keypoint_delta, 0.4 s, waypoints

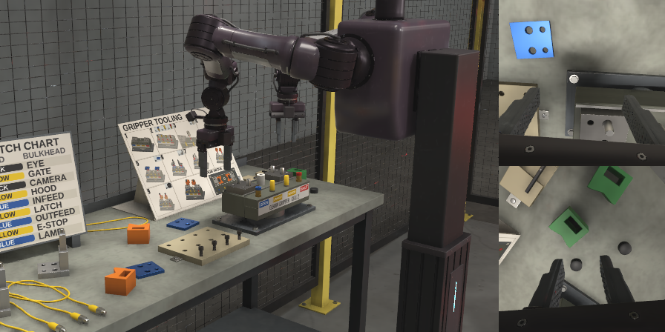R 128 496 2251, 0 100 0, 99 0 12, 38. L -89 516 1920, 0 100 0, 63 0 77, 90. Base. Camera 657, 0 25 97, 100 -1 0

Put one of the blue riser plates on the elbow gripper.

R500500499499501502499501502 L420550460491500507509500493 B500500500
